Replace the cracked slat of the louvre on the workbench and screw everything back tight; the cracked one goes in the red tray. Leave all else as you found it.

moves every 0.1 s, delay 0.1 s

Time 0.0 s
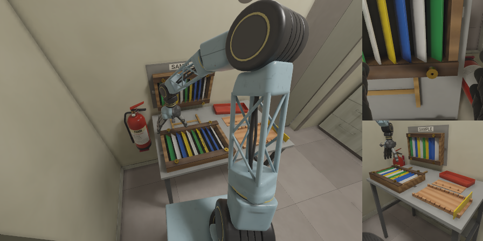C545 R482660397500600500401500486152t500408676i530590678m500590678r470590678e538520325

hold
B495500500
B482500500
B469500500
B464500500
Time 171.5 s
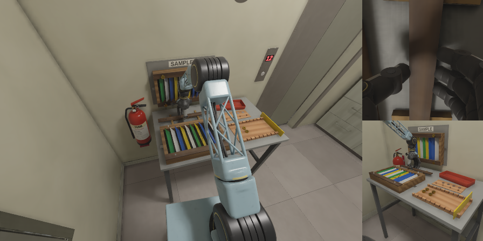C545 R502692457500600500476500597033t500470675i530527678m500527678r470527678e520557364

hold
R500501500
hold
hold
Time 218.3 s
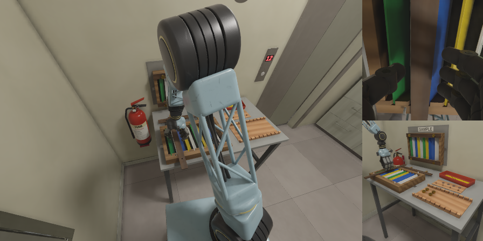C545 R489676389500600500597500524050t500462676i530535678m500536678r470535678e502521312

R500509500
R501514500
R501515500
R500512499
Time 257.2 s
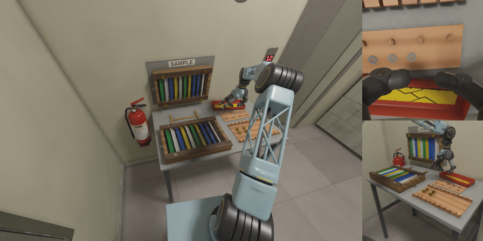C545 R611675466500600499401500488031t500472658i530624657m500526660r470622659e586567363

R507534507
R504531504
R503525503501501500500
R502517502
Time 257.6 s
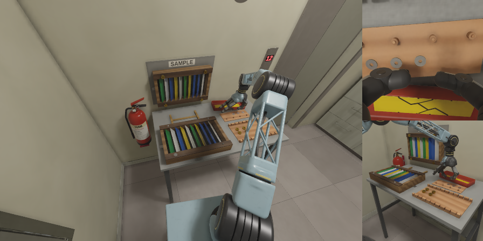C545 R614688469500600500401500489031t500472658i530624657m500526660r470622659e587575366

R501512501
R500505501
hold
hold
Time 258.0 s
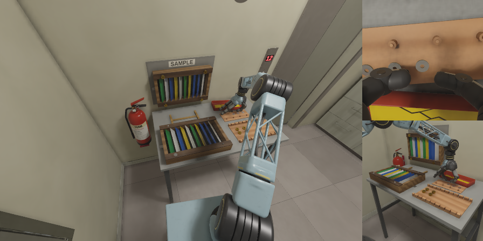C545 R615692470500600500401500489031t500472658i530624657m500526660r470622659e588576367

hold
R500504499
R500509499
R500515499
R500516500
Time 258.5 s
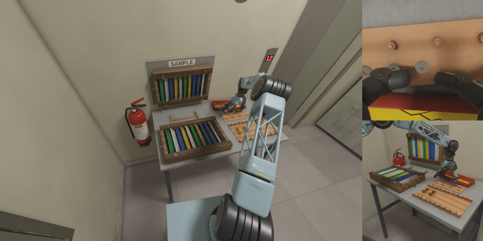C545 R615695470500600500401500489031t500472658i530624657m500526660r470622659e588578368

R499513500500499500500
R500507500
R500502500
hold
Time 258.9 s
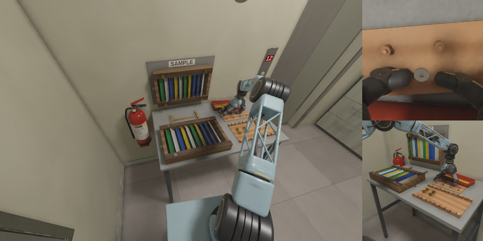C545 R615699470500600500401500488031t500472658i530624657m500526660r470622659e589580369

hold
R500501500t500503500m500496500r500502498
Rt500505500m500495500
Rm500495500
Rt500504500m500495500r500503497
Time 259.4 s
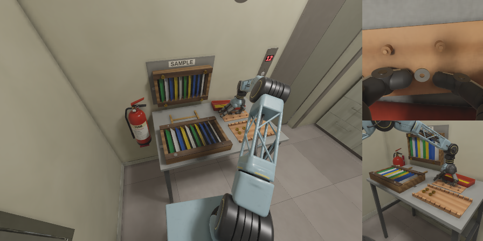C545 R615699470500600500401500488023t500475658i530624657m500522660r470621660e589580369

Rt500503500m500495500
Rm500495500
Rt500503500m500495500
Rt500504500m500495500
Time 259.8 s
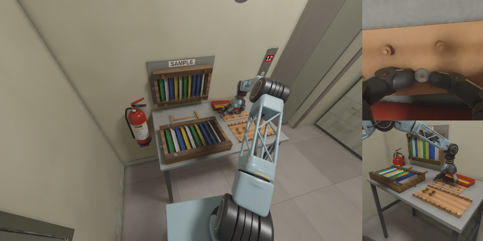C545 R615699470500600500401500488015t500478658i530624657m500516660r470621661e589580369

Rt500504500m500495500
Rt500500499i500499501m500498499r500503497
Rt500502498i500493506m500495497r500499500
Rr500496503
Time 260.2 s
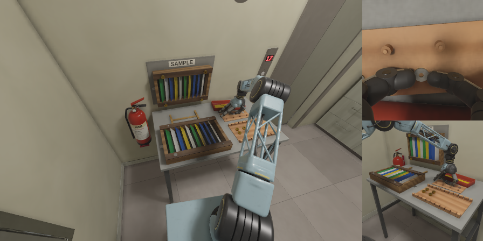C545 R615699470500600500401500488015t500478658i530623658m500516660r470619662e589580369

Rt500504498i500492506m500494497r500495504
Ri500492506r500497503
R500499500
R501496500i500492506r500498502
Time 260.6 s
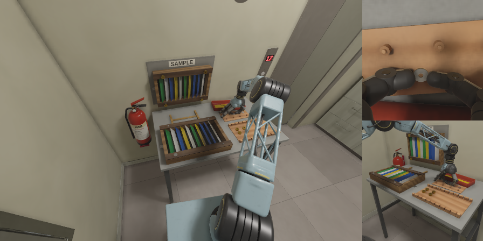C545 R614699470500600500401500489015t500478658i530617663m500516660r470614666e589580369

R501491500r500497502
R501486500i500492505r500496503
R500480500i500492505r500498501
R500475500i500492505
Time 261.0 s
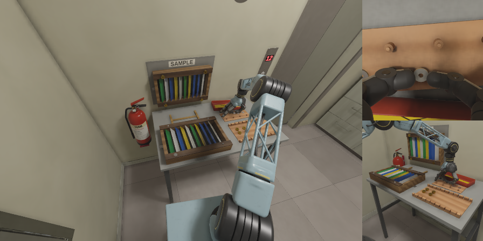C545 R615693470500600500401500488015t500478658i530607670m500516660r470608670e588577367

R500472500i500492504
R500472500
R499471500
R499472499
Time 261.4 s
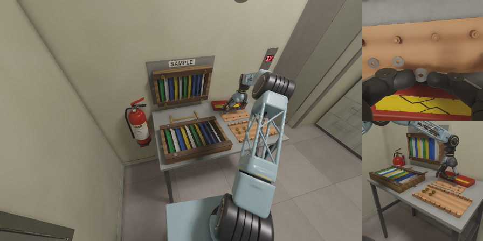C545 R615683470500600500401500488015t500478658i530600673m500516660r470605672e587572365

R498471499
R492474497
R483479494
R470484491
